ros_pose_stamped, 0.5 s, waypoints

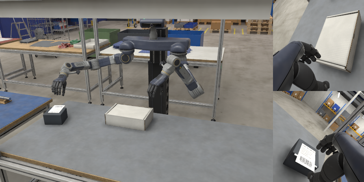R 583 -502 149, 46 13 -88, 84 24 48, 60, tips 15 10 124, 21 84 125, 4 84 126, -12 84 122, -28 87 109. L 493 159 187, 0 0 -100, -71 71 0, 60, tips 15 -9 124, 22 -85 125, 4 -84 125, -13 -85 122, -27 -87 110. Base. Camera 1872 579 793, -86 -34 -37, -36 93 -3
right_pose: {position: {x: 0.5834, y: -0.5019, z: 0.1488}, orientation: {x: 0.583, y: 0.774, z: 0.197, w: 0.148}}
right_gripper: {position: 0.0596}
right_thumb: {thumb_x: 0.0146, thumb_y: 0.0095, thumb_z: 0.1243}
right_index: {index_x: 0.0211, index_y: 0.0840, index_z: 0.1250}
right_middle: {middle_x: 0.0043, middle_y: 0.0843, middle_z: 0.1256}
right_ring: {ring_x: -0.0124, ring_y: 0.0844, ring_z: 0.1218}
right_little: {little_x: -0.0277, little_y: 0.0866, little_z: 0.1090}
left_pose: {position: {x: 0.4934, y: 0.1589, z: 0.1867}, orientation: {x: 0.383, y: -0.924, z: 0.001, w: 0.001}}
left_gripper: {position: 0.0603}
left_thumb: {thumb_x: 0.0146, thumb_y: -0.0090, thumb_z: 0.1245}
left_index: {index_x: 0.0215, index_y: -0.0845, index_z: 0.1254}
left_middle: {middle_x: 0.0040, middle_y: -0.0841, middle_z: 0.1254}
left_ring: {ring_x: -0.0125, ring_y: -0.0846, ring_z: 0.1221}
left_little: {little_x: -0.0272, little_y: -0.0868, little_z: 0.1095}
base: {forward: 0.0000, left: 0.0000, turn_left: 0.000}

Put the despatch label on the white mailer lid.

right_pose: {position: {x: 0.5880, y: -0.5045, z: 0.1120}, orientation: {x: 0.551, y: 0.736, z: 0.315, w: 0.235}}
right_gripper: {position: 0.0411}
right_thumb: {thumb_x: 0.0147, thumb_y: 0.0185, thumb_z: 0.1243}
right_index: {index_x: 0.0210, index_y: 0.0731, index_z: 0.1250}
right_middle: {middle_x: 0.0044, middle_y: 0.0745, middle_z: 0.1250}
right_ring: {ring_x: -0.0124, ring_y: 0.0740, ring_z: 0.1218}
right_little: {little_x: -0.0277, little_y: 0.0753, little_z: 0.1090}
left_pose: {position: {x: 0.4933, y: 0.1589, z: 0.1866}, orientation: {x: 0.383, y: -0.924, z: 0.001, w: 0.001}}
left_gripper: {position: 0.0599}
left_thumb: {thumb_x: 0.0144, thumb_y: -0.0091, thumb_z: 0.1245}
left_index: {index_x: 0.0222, index_y: -0.0839, index_z: 0.1255}
left_middle: {middle_x: 0.0041, middle_y: -0.0841, middle_z: 0.1259}
left_ring: {ring_x: -0.0126, ring_y: -0.0844, ring_z: 0.1221}
left_little: {little_x: -0.0272, little_y: -0.0864, little_z: 0.1094}
base: {forward: 0.0000, left: 0.0002, turn_left: 0.000}
